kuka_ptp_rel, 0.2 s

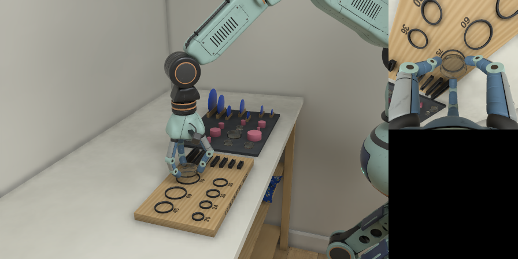R joints -33 43 81 -7 49 27, 476 319 55, 0 0 -100, 98 18 0, 52, tips 0 -34 146, 30 17 147, -30 17 147. Torso joints 256. Base. Camera 122 1093 504, 36 -85 -38, -93 -38 -4

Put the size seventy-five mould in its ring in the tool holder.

PTP_REL {A1 0.11, A2 0.51, A3 0.30, A4 -0.07, A5 -0.82, A6 0.01}
GRIP(37.3)
